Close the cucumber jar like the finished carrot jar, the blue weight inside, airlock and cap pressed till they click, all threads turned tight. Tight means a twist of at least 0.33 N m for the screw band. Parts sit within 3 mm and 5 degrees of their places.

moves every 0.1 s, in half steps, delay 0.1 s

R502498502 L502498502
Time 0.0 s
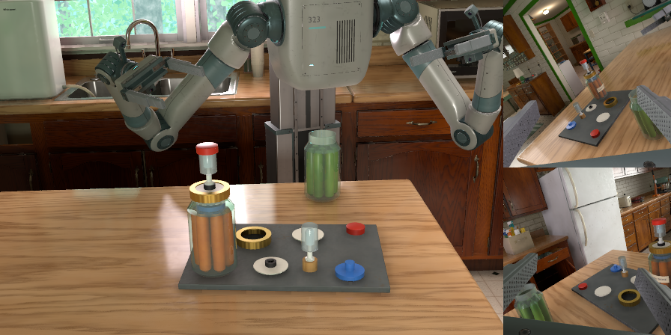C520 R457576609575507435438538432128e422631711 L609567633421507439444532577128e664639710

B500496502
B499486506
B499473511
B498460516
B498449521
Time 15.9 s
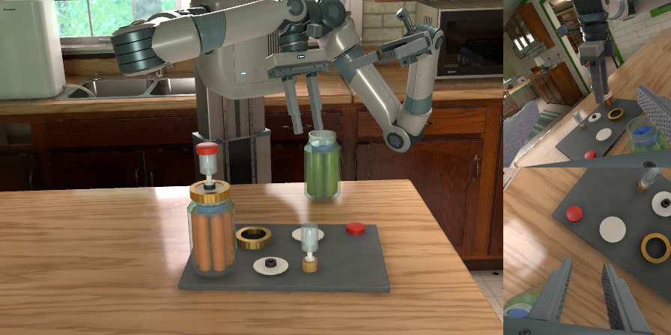C520 R527598577513594469407501464039e439547571 L571567626433507426431531566128e611639711

R451546379498556501500
R454554382498554499503
R454560384498554499500
R457564387498552499500
R456566389498550499500e506528500
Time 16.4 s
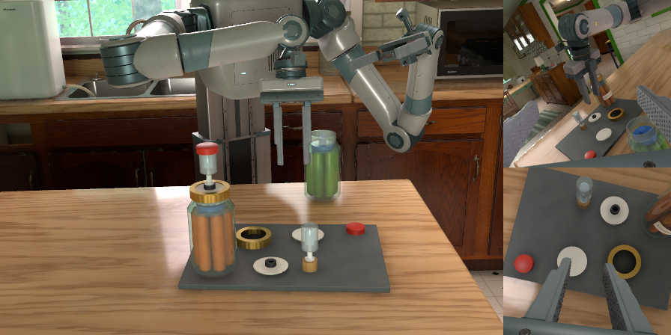C520 R517608549498594466400500505042e433553572 L571567626433507426431531566128e611639711

R459570392498548501500
R461572394498542501500
R464574404498534501500
R474554434498520499500
hold
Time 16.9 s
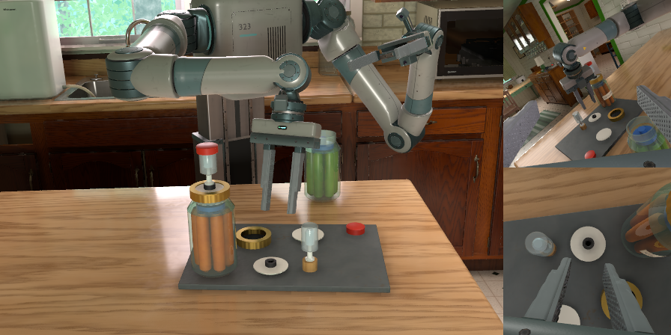C520 R508624525486594469408499539042e436560572 L571567626433507426431531566128e612639711

hold
hold
hold
hold
hold
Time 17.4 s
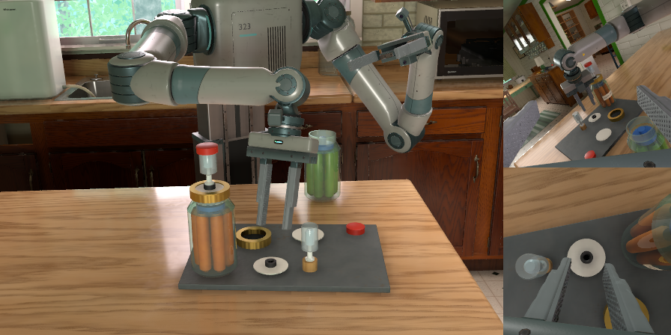C520 R506627521485594469410500543042e436562572 L571567626433507426432532566128e612639711

hold
R501498502
hold
hold
hold
R495524494
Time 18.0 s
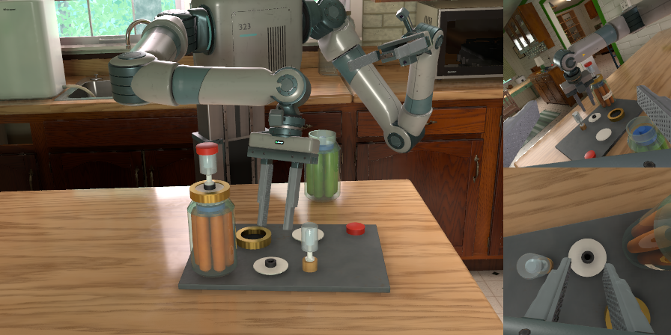C520 R506627521485594469410500543042e436562572 L571567626433507426432531566128e612639711

R491548489
R488566484
R489564482
R492550485
R493538489
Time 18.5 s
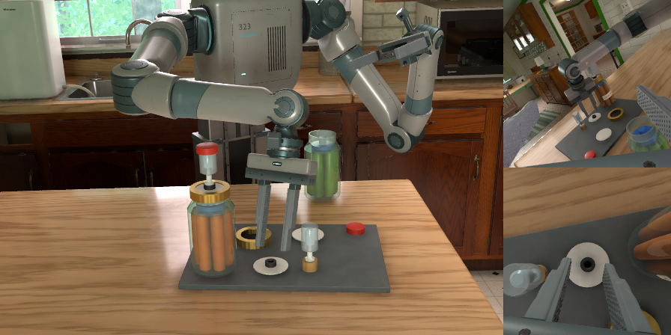C520 R505638518485594469410500543042e436567572 L571567626433507426432531566128e612639711

R495526494
R495520496
R497512497
hold
hold
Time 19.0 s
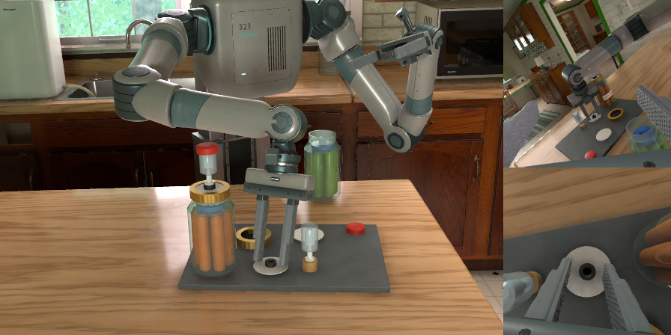C520 R504644516485594469410500543042e437570573 L571567626433507426432531566128e612639711

hold
hold
hold
R497496503
hold
hold
R499496502
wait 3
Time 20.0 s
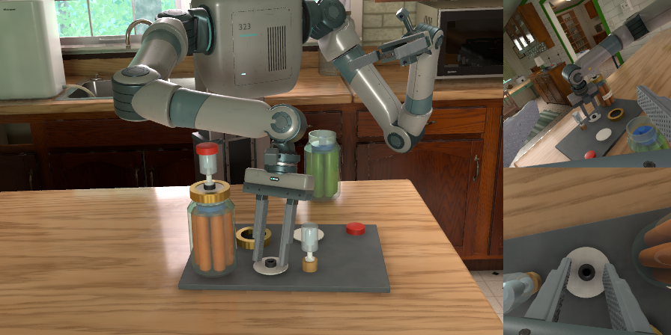C520 R504644516485594469410500543042e436570573 L571567626433507426432531566128e612639711

R499498502500500500474
hold
hold
hold
R500474508498498499500
R504432516498494499494
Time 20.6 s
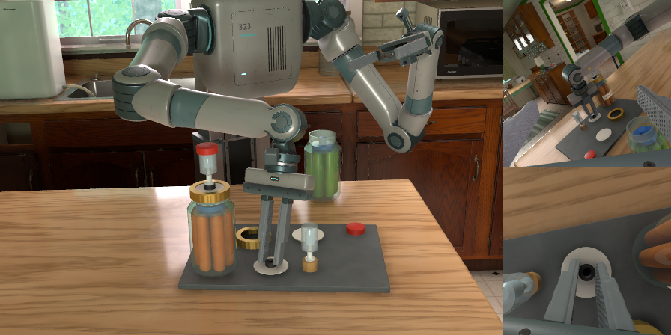C520 R504644516485594469410500543021e437570573 L571567626433507426432531566128e612639711

R511402541500484500500
R520404573502472501500
R528422602502460501500
R536436617500454500500e475468501
R536442622502452501500
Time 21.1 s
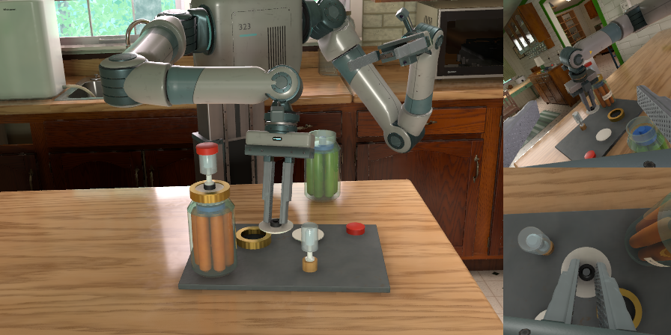C520 R508626529492594466403501525021e431563573 L571567626433507426432531566128e612639711

R538444624502452501500
R535444626502452501500
R535444626502452501500
R537442626502450501500
R537442626502450501500
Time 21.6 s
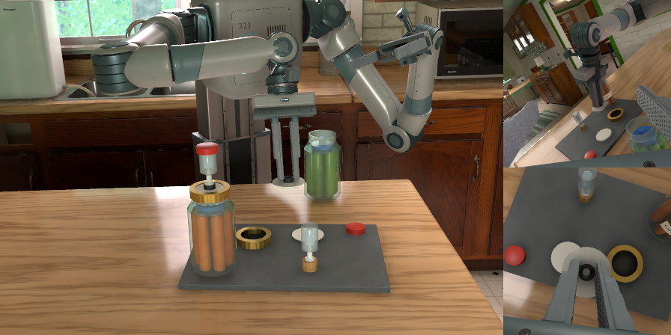C520 R516613556504594465401500488021e428556573 L571567626433507426432531566128e611639712

R537442626502450501500e528466496
R537444626502452501500e537462494 Le495496503
R539448629502452501500e549464496
R540454631502454501500e557468496 Le502504494
R542466632502458501500
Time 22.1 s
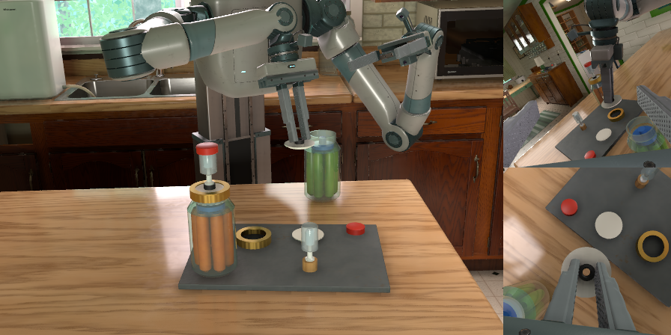C520 R524601583517594469412500453021e434549572 L571567626433507426432531566128e610639712

R543484634502464501500
R536496611502474501500
R522500567
R508500528
hold
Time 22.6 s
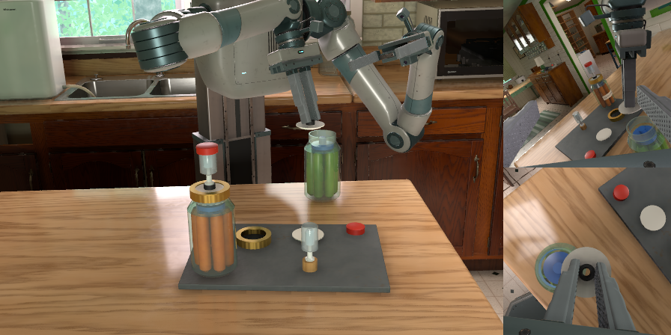C520 R532599605522594473423500436021e450545571 L571567626433507426431531566128e611639711

hold
hold
R498498501
R501498504
R518504518
R534508531
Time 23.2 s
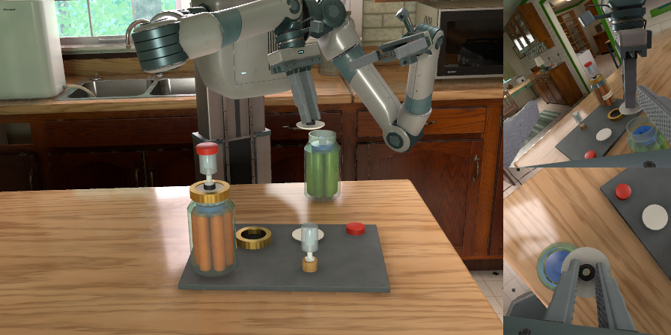C520 R532599606522594474423500436021e451545571 L571567626433507426432531566128e611639712

R540512535
R534512531
R521514521
R509516511
R501518504
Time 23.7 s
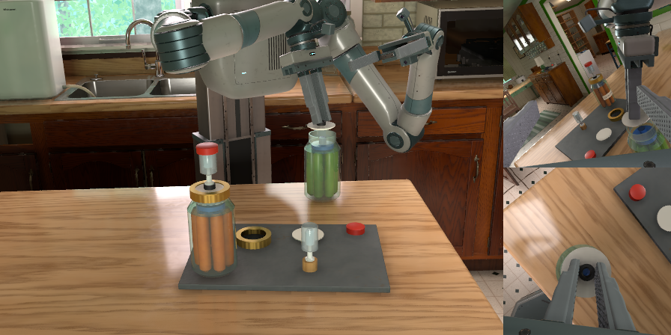C520 R539601612522594474423500436021e462547573 L571567626433507426431531566128e611639712

R497518503
R497518503
R499516502
R499512502
hold
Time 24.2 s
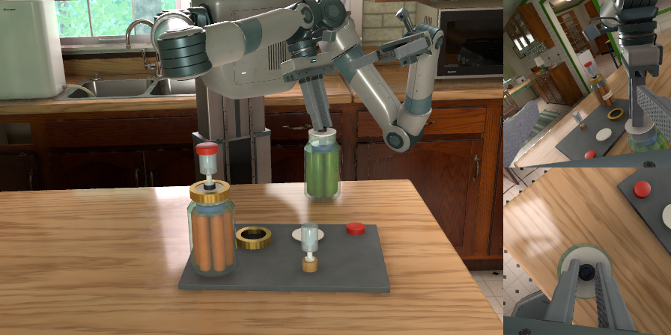C520 R539606612522594474423500436021e463550573 L571567626433507426432531566128e611639712

R498500501
hold
hold
R498500501500500500513 L491534516508500500500
R496494501500500500517e498490501 L485570529516500503500
R493462496500496500500 L481602536522500503500e459540580
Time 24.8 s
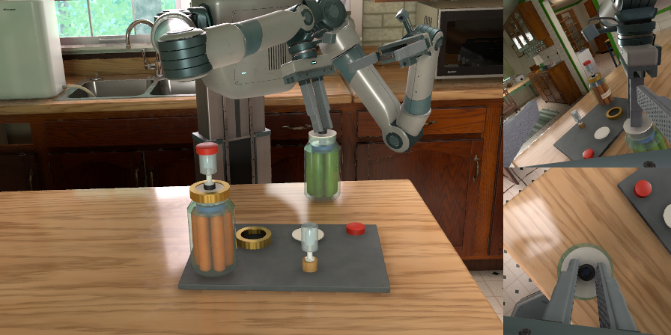C520 R540606612522594474423500436036e463551573 L570570627433509427431530566128e611639713

R489428486501486502518 L478610531522500503500
R472428460503466505500 L470610518522502503500
R454458436505444510520 L457610506524502503500
R442484416505428512500 L442598491524502503500
R437498410507422512514 L434588482524500503500
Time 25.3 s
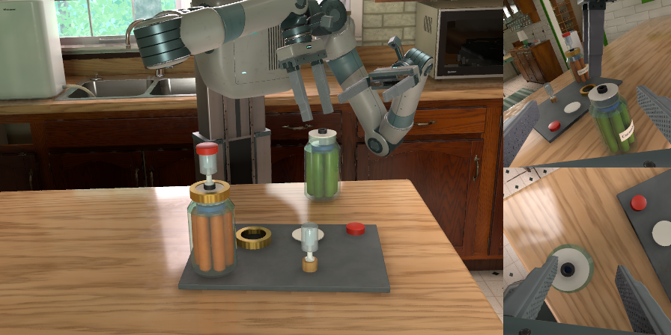C520 R535596605523595481440499420076e452544572 L564594632432519429431516571128e600648729

R435506410505418512500 L437582475522500503500
R435514411502416513507 L445584469520500502500e449520489
R435526410500412515500 L455592468518500501500e447520495
R437538410498410514500 L465600471516500501500e446518505
R437550410495410515500 L477580480
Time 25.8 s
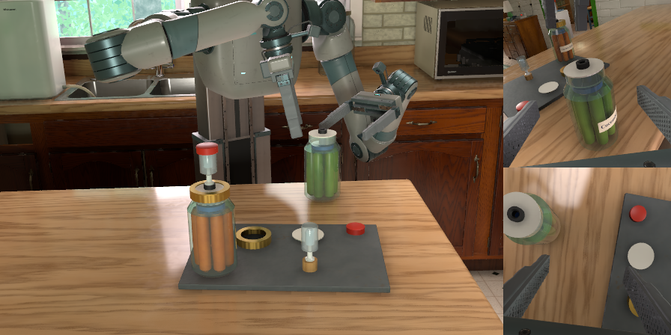C520 R521599584520598498500498400097e427550573 L552614625431528433431503573128e588653730

R437558412493410515500 L488544490506500500500
R438564414493412517500
R440568415492414514500
R442570416492418514500
R442572414490422512500
